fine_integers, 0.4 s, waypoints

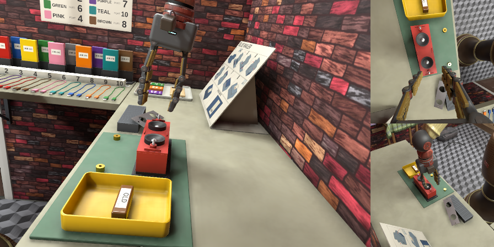R 652 200 125, -13 -7 -99, -96 -23 14, 56. Camera 884 -328 286, -27 90 -35, 94 33 12
65150,20003,12524,23595,-18629,-829,5611

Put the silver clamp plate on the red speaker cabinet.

60617,28377,10179,20765,-19273,-1978,5612
